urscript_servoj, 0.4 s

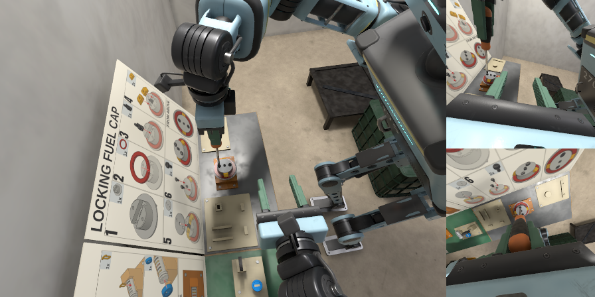R joints 150 4 -97 63 -66 97 64, 571 -5 205, 1 0 -100, -11 -99 0, 29. L joints 82 54 -36 118 -54 57 -45, 460 117 171, -1 -97 -25, -100 1 1, 54. Torso joints 288. Base. Camera 558 311 649, 0 -53 -85, -99 11 -7
servoj([2.6143, 0.0769, -1.6892, 1.0924, -1.1475, 1.6991, 1.1224]) # right
rq_move(188) # right
servoj([1.4363, 0.9438, -0.6303, 2.0519, -0.9471, 0.9937, -0.7873]) # left
rq_move(130) # left
set_torso([0.288])
set_base([0.000, 0.000, 0.0000])

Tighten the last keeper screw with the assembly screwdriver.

servoj([2.6043, 0.0824, -1.6753, 1.0956, -1.1597, 1.7034, 0.8293]) # right
rq_move(255) # right
servoj([1.4339, 0.9435, -0.6307, 2.0509, -0.9471, 0.9936, -0.7899]) # left
set_torso([0.289])
set_base([0.000, 0.000, -0.0001])
